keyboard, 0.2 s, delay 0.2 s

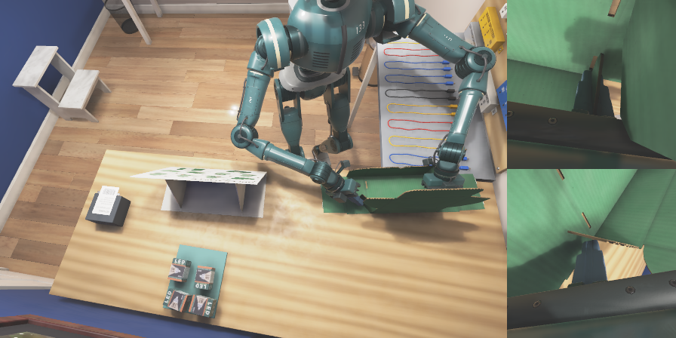R 281 994 291, 71 62 -33, 59 -78 -19, 0. L 550 1013 279, 0 80 -59, 100 0 -1, 2. Base. Camera 1035, -10 91 40, 99 11 0

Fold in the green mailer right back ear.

R> d29 s5 k4 q2 j5 L> x2
